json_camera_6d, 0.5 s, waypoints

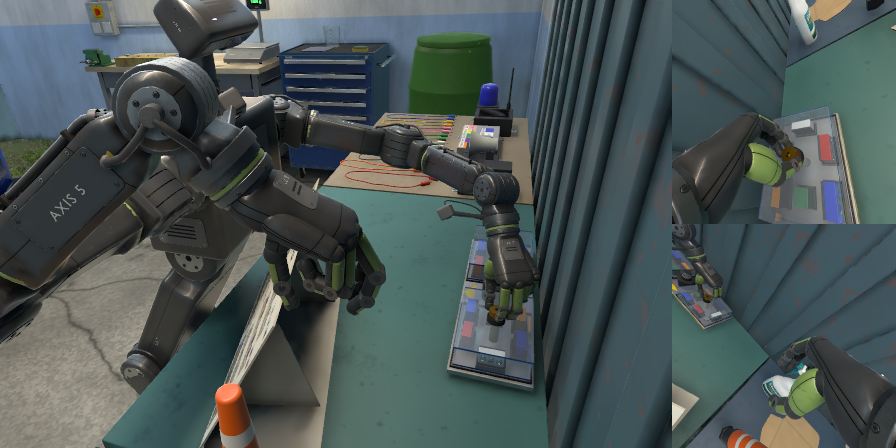R -13 71 455, 5 88 48, 100 -2 -7, 46, tips 15 16 124, 24 77 126, 6 77 125, -10 40 66, -21 39 59. L 304 159 866, 5 88 47, -11 -46 88, 14, tips 28 -32 123, 23 -64 125, 5 -58 124, -10 -40 59, -21 -40 53. Base. Camera 660, -5 -88 -48
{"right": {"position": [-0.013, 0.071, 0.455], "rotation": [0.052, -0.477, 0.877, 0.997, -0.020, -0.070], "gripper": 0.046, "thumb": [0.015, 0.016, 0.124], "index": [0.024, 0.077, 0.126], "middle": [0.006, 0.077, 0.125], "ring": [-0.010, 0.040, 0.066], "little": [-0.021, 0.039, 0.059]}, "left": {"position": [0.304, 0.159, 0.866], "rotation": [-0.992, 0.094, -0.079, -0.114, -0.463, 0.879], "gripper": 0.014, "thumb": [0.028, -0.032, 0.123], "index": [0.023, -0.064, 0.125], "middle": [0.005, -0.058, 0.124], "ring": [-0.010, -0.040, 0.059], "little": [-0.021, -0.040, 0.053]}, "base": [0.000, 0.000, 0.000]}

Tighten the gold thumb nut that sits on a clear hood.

{"right": {"position": [-0.013, 0.071, 0.455], "rotation": [0.052, -0.477, 0.878, 0.997, -0.021, -0.071], "gripper": 0.046, "thumb": [0.015, 0.016, 0.124], "index": [0.024, 0.077, 0.126], "middle": [0.006, 0.077, 0.125], "ring": [-0.010, 0.040, 0.066], "little": [-0.021, 0.039, 0.060]}, "left": {"position": [0.303, 0.158, 0.865], "rotation": [-0.988, -0.024, 0.154, 0.147, -0.469, 0.871], "gripper": 0.000, "thumb": [0.009, -0.046, 0.118], "index": [0.022, -0.053, 0.122], "middle": [0.006, -0.057, 0.123], "ring": [-0.010, -0.041, 0.057], "little": [-0.022, -0.042, 0.051]}, "base": [0.000, 0.000, 0.000]}
